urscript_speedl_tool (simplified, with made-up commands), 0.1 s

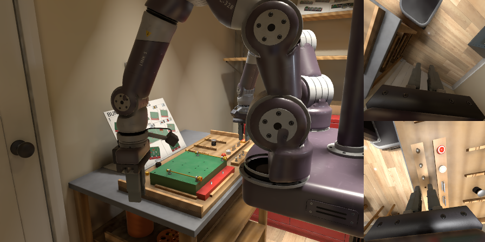R 278 379 1172, 0 100 0, -84 0 54, 19. L -114 314 565, 0 100 -1, -16 -1 -99, 20. Base. Camera 494, -1 24 97, 100 3 0

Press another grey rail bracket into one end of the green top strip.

right: speedl(in_tool([0.000, -0.011, 0.121, 0.00, 0.00, 0.00]), a=5)
right: rq_move(204)
left: speedl(in_tool([0.000, 0.000, 0.000, 0.00, 0.00, 0.00]), a=5)
left: rq_move(199)
set_base([0.000, 0.000, 0.00])
